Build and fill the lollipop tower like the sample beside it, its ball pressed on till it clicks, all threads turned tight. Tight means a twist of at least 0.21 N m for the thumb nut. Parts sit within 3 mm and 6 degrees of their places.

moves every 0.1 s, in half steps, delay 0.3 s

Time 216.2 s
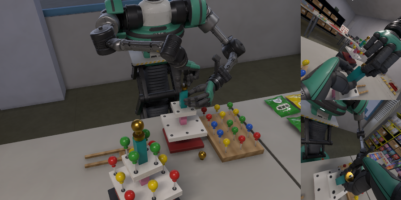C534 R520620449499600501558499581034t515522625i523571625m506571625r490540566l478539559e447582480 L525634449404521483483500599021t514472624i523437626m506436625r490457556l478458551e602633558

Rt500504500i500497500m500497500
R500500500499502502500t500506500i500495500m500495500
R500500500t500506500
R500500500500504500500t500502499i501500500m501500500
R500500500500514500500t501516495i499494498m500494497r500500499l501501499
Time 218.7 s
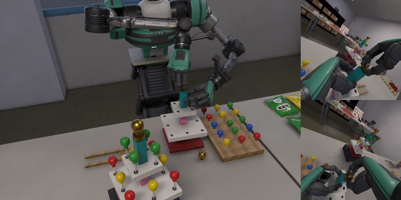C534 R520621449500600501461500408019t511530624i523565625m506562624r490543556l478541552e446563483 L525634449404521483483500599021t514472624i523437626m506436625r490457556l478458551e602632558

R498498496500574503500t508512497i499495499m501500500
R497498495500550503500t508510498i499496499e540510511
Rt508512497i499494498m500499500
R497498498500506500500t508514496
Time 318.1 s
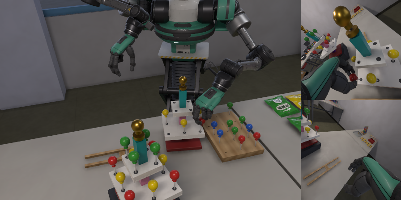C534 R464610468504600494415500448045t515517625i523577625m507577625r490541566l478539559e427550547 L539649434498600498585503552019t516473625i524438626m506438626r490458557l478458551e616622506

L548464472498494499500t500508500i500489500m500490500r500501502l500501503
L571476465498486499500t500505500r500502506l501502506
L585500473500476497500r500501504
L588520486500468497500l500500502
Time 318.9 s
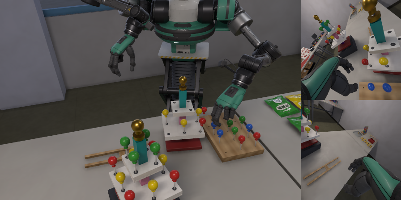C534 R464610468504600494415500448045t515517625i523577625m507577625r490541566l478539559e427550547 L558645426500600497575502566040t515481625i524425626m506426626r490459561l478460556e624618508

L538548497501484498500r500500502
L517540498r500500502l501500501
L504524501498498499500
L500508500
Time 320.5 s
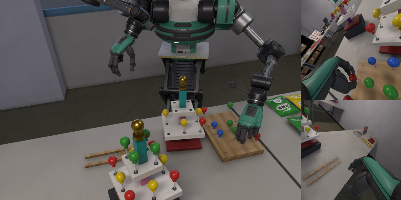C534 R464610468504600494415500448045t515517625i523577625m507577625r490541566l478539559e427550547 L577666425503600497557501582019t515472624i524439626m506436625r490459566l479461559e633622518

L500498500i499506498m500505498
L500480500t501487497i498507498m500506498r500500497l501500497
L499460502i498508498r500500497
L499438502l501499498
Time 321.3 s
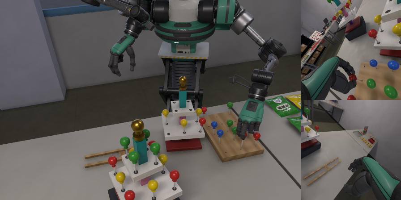C534 R464610468504600494415500448045t515517625i523577625m507577625r490541566l478539559e427550547 L577659425503600497556501583017t515470624i524440626m506436625r490459561l479460555e634620517

L411478460500470500500
L407482467500470500500r499499499l500499499
L403482477500468500500
L403480490499466502500
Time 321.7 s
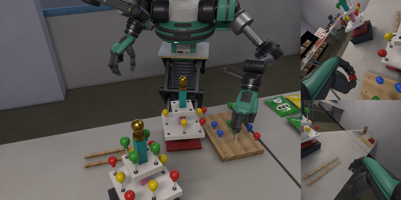C534 R464610468504600494415500448045t515517625i523577625m507577625r490541566l478539559e427550547 L569648421502600498548501588017t515470624i524440626m506436625r490459558l479460553e624619509

L402480501499466502500
L403482512499466502500r500499499l500499499
L404482524499466502500e422486486
L409482537500466500500e425486491
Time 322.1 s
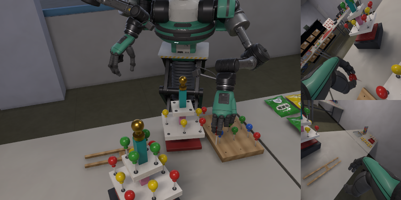C534 R464610468504600494415500448045t515517625i523577625m507577625r490541566l478539559e427550547 L548644414501600500526500597017t515470624i524440626m506436625r490458557l478459552e605618500

L414482547500468500500e426488497
L418484555499468502500e428492504
L424486557499470502500e433492508
L439504551502478501500
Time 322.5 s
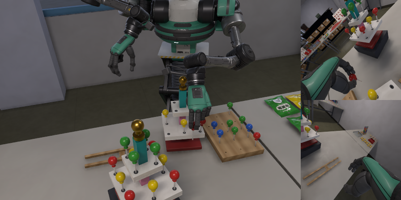C534 R464610468504600494415500448045t515517625i523577625m507577625r490541566l478539559e427550547 L524640419500600500497500600017t515470624i524440626m506436625r490457556l478458551e587615496

L457522538502484501500
L479532519
L495530506500498500500
L502518501
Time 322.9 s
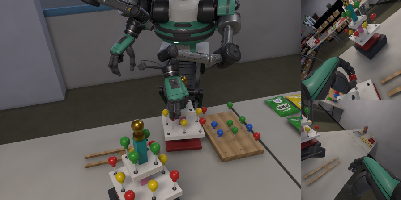C534 R464610468504600494415500448045t515517625i523577625m507577625r490541566l478539559e427550547 L509637429499600500478500597017t515470624i524440626m506436625r490457556l478458551e573614498

hold
L499502502
L499500502
hold
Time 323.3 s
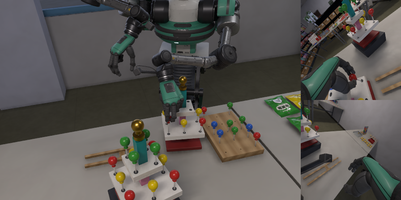C534 R464610468504600494415500448045t515517625i523577625m507577625r490541566l478539559e427550547 L505644433499600500472500596017t515470624i524440626m506436625r490457556l478458551e571616500

hold
L501502496
L502504494
L501504496
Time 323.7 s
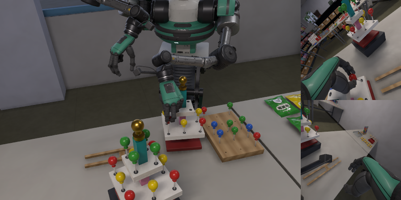C534 R464610468504600494415500448045t515517625i523577625m507577625r490541566l478539559e427550547 L505644433499600500472499596017t515470624i524440626m506436625r490457556l478458551e571616500

L501504498
L500506500
L500508500
L500506500
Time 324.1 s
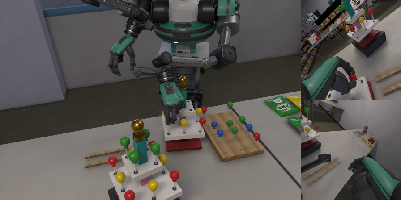C534 R464610468504600494415500448045t515517625i523577625m507577625r490541566l478539559e427550547 L505645432499600500472499596017t515470624i524440626m506436625r490457556l478458551e571616500

hold
hold
L500506503499500502500t502489497i499507497
L500514503t502491498i499506498m499504499
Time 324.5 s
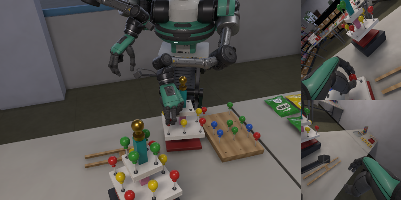C534 R464610468504600494415500448045t515517625i523577625m507577625r490541566l478539559e427550547 L505646432499600500472499596017t515470624i524440626m506436625r490457556l478458551e571617500

L499514504t501492498i499505498
L496510505t501493498m500503499
Lt501494499i499504499m500502500
Lr500500501l500500501
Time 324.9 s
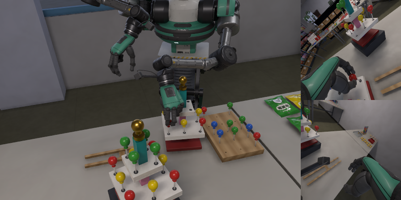C534 R464610468504600494415500448045t515517625i523577625m507577625r490541566l478539559e427550547 L505648433498600500472500596017t515471624i524440625m506437625r490457556l478458551e571618500

Lt501494499
Ll501501501
Lt500496499i500503499m500501499
L500502500500498500500t500499500i500501500m500501500l500500499
Lt500501500i500499500m500499500l499499499
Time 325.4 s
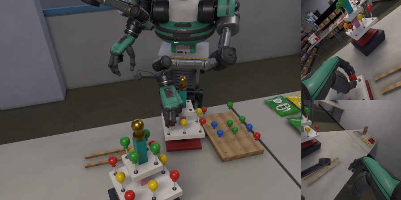C534 R464610468504600494415500448045t515517625i523577625m507577625r490541566l478539559e427550547 L505649433498600500472500596018t515471624i524440626m506437625r490457557l478458551e571618501

Lt500501500i500498500
L502498501500502500500t500502500i500498500m500498500
L502478501t500502500i500497500m500497500
L505454497t500505500i500493500m500494500r500501501l501500501
L527448478t500508500i500488500m500491500r500502504l501501502
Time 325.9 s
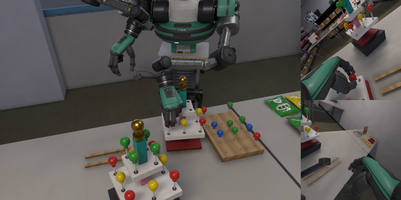C534 R464610468504600494415500448045t515517625i523577625m507577625r490541566l478539559e427550547 L505649433498600499472500596021t515473625i524439626m506436625r490457557l477458551e571618501

L555454460t500506500r500501504l501502505
L579464448499500502500t500503500r500501503l500501503
L593474451m501499500r500500502l501502503e565494485
L600486474499498504500r500500502l501501504e581508495
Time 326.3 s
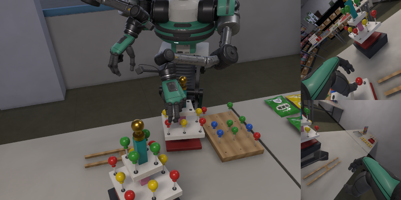C534 R464610468504600494415500448045t515517625i523577625m507577625r490541566l478539559e427550547 L507641431498600499472500596033t515478625i524431626m506429625r490458558l478458552e572616499

L600494503498498506500r500500502
L587508541496498505500r500500502
L568520575496498505500r500500502l500500501
L548528594499498504500r500500502
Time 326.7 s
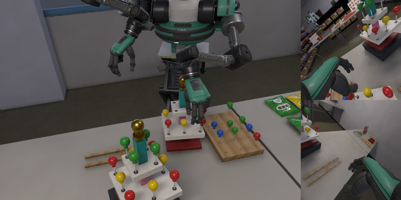C534 R464610467504600494415500448045t515517625i523577625m507577625r490541566l478539559e427550547 L526636422496600498472501596041t515481625i524425626m506425625r490459562l479461557e586615496

L533532600499498504500
L523532603499498504500r500501501e558536549
L519534605499498504500e555530549
L519534605
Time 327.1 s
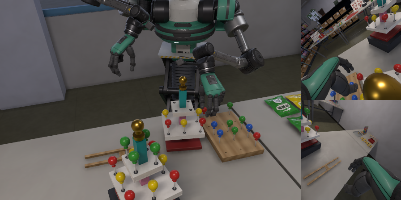C534 R464610468504600494415500448045t515517625i523577625m507577625r490541566l478539559e427550547 L543640438492600495470503595041t515481625i524425626m507425625r490459565l478461559e605625505

L520536603499500504500
L518542593499498504500
L515546578500498503500
L510548549
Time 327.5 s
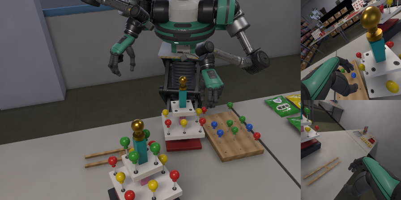C534 R464610468504600494415500448045t515517625i523577625m507577625r490541566l478539559e427550547 L547647461489599493469504595041t515481625i524425626m507425625r490460566l478461559e617633516

L504546521502500501500
L501530506
hold
hold
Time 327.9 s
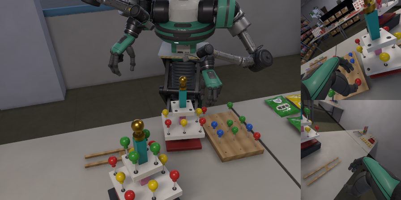C534 R464610468504600494415500448045t515517625i523577625m507577625r490541566l478539559e427550547 L550655474487599491469504595041t515481625i524425626m507425625r490460566l478461559e626636528

hold
L500516500t500494500i500506500m500505500
L501534498503500500500e508498506
L501536498t500495500i500507500m500505500
L500526500502500501500t500495500i500507500m500505500
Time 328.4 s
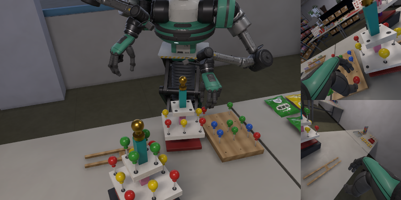C534 R464610468504600494415500448045t515517625i523577625m507577625r490541566l478539559e427550547 L550659475486599492469503595041t515481625i524425626m507425625r490460566l478461559e627636529

L500516503t500495500i500507500m500505500
Lt500495500i500507500m500505500
L500500500t500500499i499502500m500505500
Li499501499m500505500
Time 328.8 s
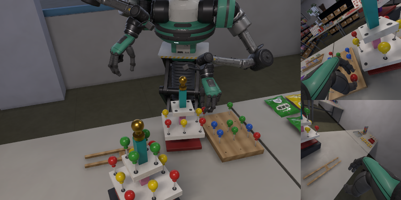C534 R464610468504600494415500448045t515517625i523577625m507577625r490541566l478539559e427550547 L550665474486599493469502595028t515475625i524432626m507431625r490460566l478461559e628637531

Lt500498500i499504499m500501500
Lt501491499i500506499m500501499r500500499
Lt501486497i499507498m499503498r500500497l501500497
L500496500
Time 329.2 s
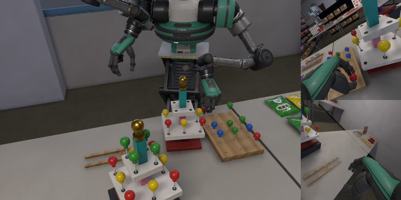C534 R464610468504600494415500448045t515517625i523577625m507577625r490541566l478539559e427550547 L550667475486599494469502595021t515473625i524437626m507437626r490460566l478461559e628637531

L500478500i499508498m500504499r500500497
L498454499r500500497l501499498
L496430499l501499498
L490414497500502500500m500504498r500500497l500500498
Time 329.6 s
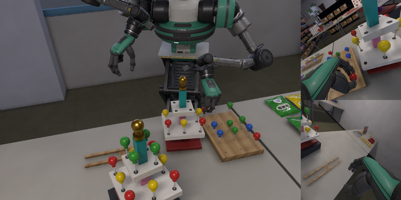C534 R464610468504600494415500448045t515517625i523577625m507577625r490541566l478539559e427550547 L550667475486599494469502595019t514472624i524438626m506438625r490460564l479461558e628637531

L470412484502510501500t503488497l500500498e461490449
L448422469500518503500i497509497m499505498r500499497l500500498e449486439
L442444464500520503500t503487497l500499498
L448472466502520504500
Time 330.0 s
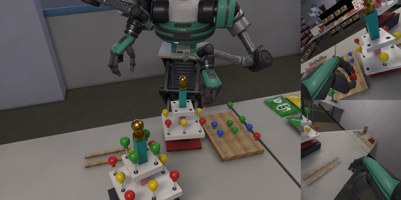C534 R464610468504600494415500448045t515517625i523577625m507577625r490541566l478539559e427550547 L549653474486599493469502595018t514471624i525439626m507438625r490460560l479460554e625636526

L468502479t504485496i498510497r499499499l500499499
L489524494499504502500t504484496l500499499
L499522502r500499499
Lt503485496i498511496r500499499
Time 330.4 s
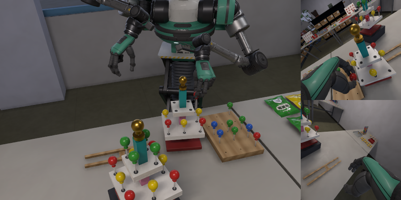C534 R464610468504600494415500448045t515517625i523577625m507577625r490541566l478539559e427550547 L539641468484599496481501598018t514471624i524439626m506438625r490459558l479460552e614633515

hold
hold
L502502497
L504504495
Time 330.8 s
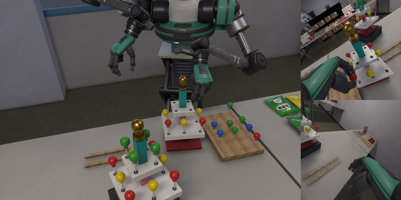C534 R464610468504600494415500448045t515517625i523577625m507577625r490541566l478539559e427550547 L536644467482598497485501599017t514471624i524438626m506438625r490458556l478458551e614634516

L502506497
L501504498
L500506500
L500510500
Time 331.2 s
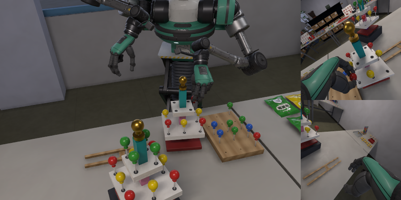C534 R464610468504600494415500448045t515517625i523577625m507577625r490541566l478539559e427550547 L537644466482598497485501599017t514471624i524438626m506438625r490458556l478458551e615634517

hold
L502508501
hold
hold
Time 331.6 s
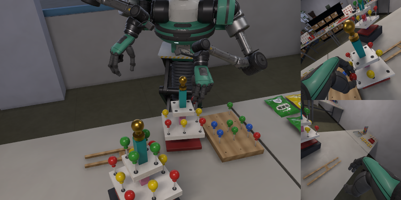C534 R464610468504600494415500448045t515517625i523577625m507577625r490541566l478539559e427550547 L537645466482598496485501599017t514471624i524438626m506439625r490458556l478458551e615635517

L500502500
L500496500
L500494500
hold
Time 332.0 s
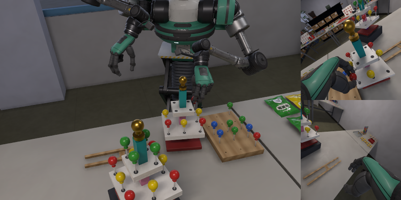C534 R464610468504600494415500448045t515517625i523577625m507577625r490541566l478539559e427550547 L537645466482598496485501599017t514471624i524438626m506439625r490458556l478458551e615635517

hold
Lt502485495r500499499
hold
L500500503
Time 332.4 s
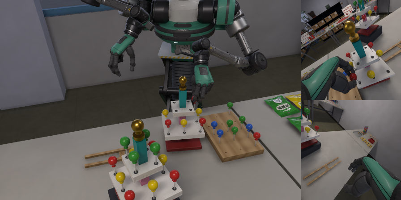C534 R464610468504600494415500448045t515517625i523577625m507577625r490541566l478539559e427550547 L537645466482598497485501599017t514471624i524438626m506438625r490458556l478458551e615634517

L499500504
L499502504
L500504503
L500508500
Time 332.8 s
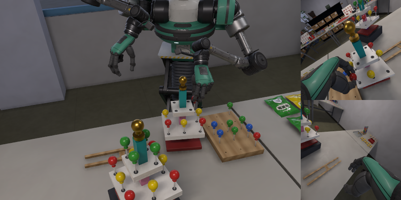C534 R464610468504600494415500448045t515517625i523577625m507577625r490541566l478539559e427550547 L537644466482598497485501599017t514471624i524439626m506438625r490457556l478458551e615634517

L500510500
hold
hold
hold
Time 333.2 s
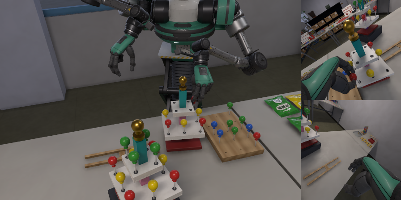C534 R464610468504600494415500448045t515517625i523577625m507577625r490541566l478539559e427550547 L537645466482598496485501599017t514471624i524438626m506438625r490457556l478458551e615635517

L501500498
L500494500
L500494500
hold
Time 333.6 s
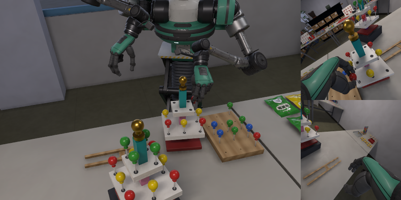C534 R464610468504600494415500448045t515517625i523577625m507577625r490541566l478539559e427550547 L537645466482598496485501599017t514471624i524439626m506439625r490457556l478458551e615635517

hold
hold
L500500497
L501500496
L501502496
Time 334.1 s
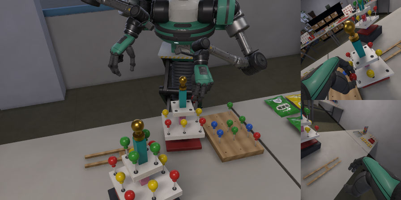C534 R464610468504600494415500448045t515517625i523577625m507577625r490541566l478539559e427550547 L537644466482598497485501599017t514471624i524439626m506438625r490457556l478458551e615635517

L501504498
L502506501
L500508503
L499506502
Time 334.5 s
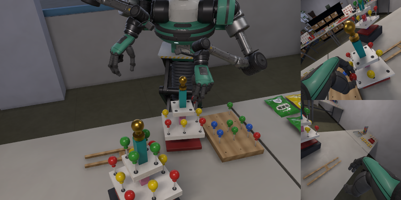C534 R464610468504600494415500448045t515517625i523577625m507577625r490541566l478539559e427550547 L537645466482598497485501599017t514471624i524439626m506438625r490457556l478458551e615635517

hold
hold
L500506503497500500500t503487497m501504499
L500512503496500499500t503489498i498510497m501503499
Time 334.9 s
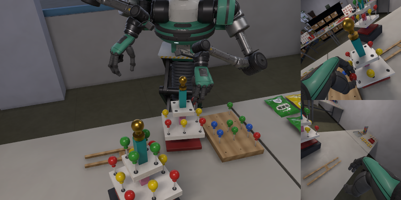C534 R464610468504600494415500448045t515517625i523577625m507577625r490541566l478539559e427550547 L537646466482598497485501599017t514471624i524439626m506438625r490457556l478458551e615635518

L503514500t503490498i498509497m501502499
L504512498t502491498
Lt502491498i499508497m500501499
Lt502492499i499507498m500501500r500500501
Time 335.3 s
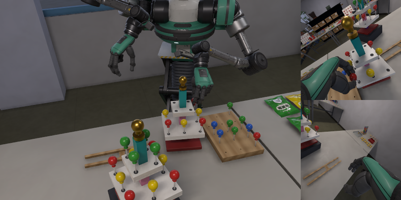C534 R464610468504600494415500448045t515517625i523577625m507577625r490541566l478539559e427550547 L537648466483598495485502599018t514471624i524439626m506438625r490457556l478458551e616635519

Ll500500501
Lr500500501
Lt502494499i499505499m500501500
L500502500499498502500t500498500i500502500
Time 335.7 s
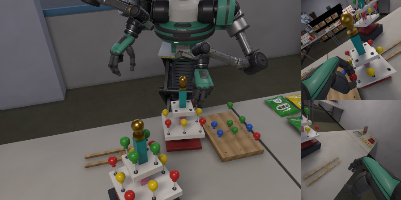C534 R464610468504600494415500448045t515517625i523577625m507577625r490541566l478539559e427550547 L537649466483598495485502599018t514472625i524439626m507438625r490457556l478458551e617636519

Lt500501500i500500499m500499500r500500499l500500499
Lt500501500i500499500
L500498500t500502500i500498500m500497500
L501476498500502500500t500502500i500497500m500497500
L505456497498504499500t500505500i499493500m500494500r500500502l501500501e499484482
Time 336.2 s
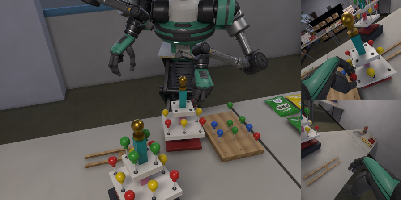C534 R464610468504600494415500448045t515517625i523577625m507577625r490541566l478539559e427550547 L537649466482598494484503599020t514473625i525438626m507438625r490457557l478458552e617636520

L532464479494508495500t501508499i499489499m500491500r500503503l500500501e527474488
L561484459491514493500t501505499r500502506l501502505
L579502448489520491500r500501504l500501503
L588512444486522489500i500499500m500498500r500500503l501502505
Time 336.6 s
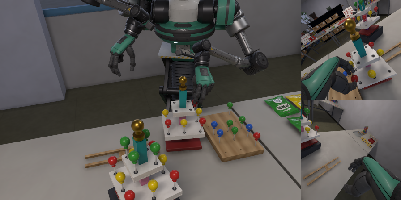C534 R464610468504600494415500448045t515517625i523577625m507577625r490541566l478539559e427550547 L538644465482598494485503599027t514476625i525434626m507433625r490457556l478458551e617634518

L589518443485522490500r500500502l501501504
L588518444483522492500r500500502l501501504
L588518444483522492500r500500502l500500502
L589516443482520493500r500500502e563436537
